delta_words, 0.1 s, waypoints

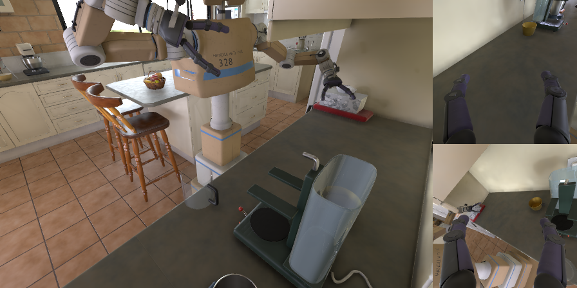R 7 69 558, 90 42 9, -18 56 -81, 126, tips 0 -74 146, 0 74 147. L 611 363 986, -4 45 -89, -100 4 7, 126, tips 0 75 146, 0 -74 147. Camera 562, -1 54 84, 100 3 0

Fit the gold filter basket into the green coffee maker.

R right 40 down 14 near 19 tipnear 1 cw 1 tipleft 1t500500500 L right 0 tipaway 0
